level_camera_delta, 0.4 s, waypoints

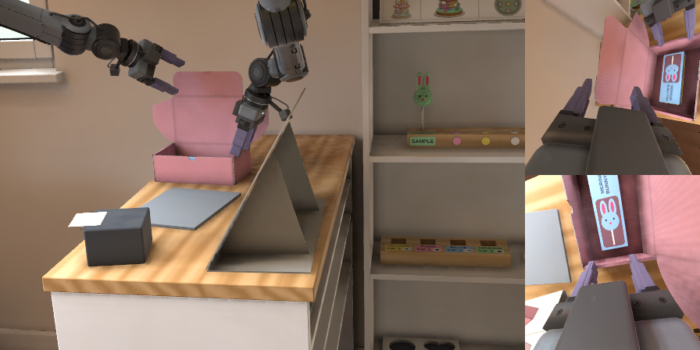R -77 448 1810, -36 93 11, 29 0 96, 60. L -241 271 1899, 73 51 45, -20 79 -58, 72. Base. Camera 534, -1 28 96, 100 5 0

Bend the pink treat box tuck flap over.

R501504497499500500501 L532529533507502494500 B500500500
